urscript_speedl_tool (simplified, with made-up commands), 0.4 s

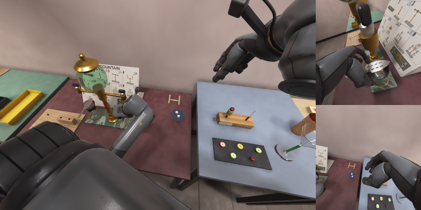R 167 212 285, -29 95 13, 45 1 89, 24, tips 17 26 124, 25 67 125, 6 67 125, -13 41 67. L -184 583 412, 8 94 33, 100 -7 -4, 14, tips 17 -24 108, 26 -66 109, 6 -44 67, -13 -42 60. Camera 735, 0 78 63, 100 0 0

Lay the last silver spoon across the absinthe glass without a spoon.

right: speedl(in_tool([0.000, 0.000, 0.000, 0.00, 0.00, 0.00]), a=5)
right: rq_move(191)
right: set_thumb([0.000, 0.000, 0.000])
right: set_index([0.000, 0.000, 0.000])
right: set_middle([0.000, 0.000, 0.000])
right: set_ring([0.000, 0.000, 0.000])
left: speedl(in_tool([0.009, 0.000, 0.026, 0.00, 0.00, 0.00]), a=5)
left: rq_move(255)
left: set_thumb([0.000, 0.000, 0.000])
left: set_index([0.000, 0.000, 0.000])
left: set_middle([0.000, 0.000, 0.000])
left: set_ring([0.000, 0.000, 0.000])
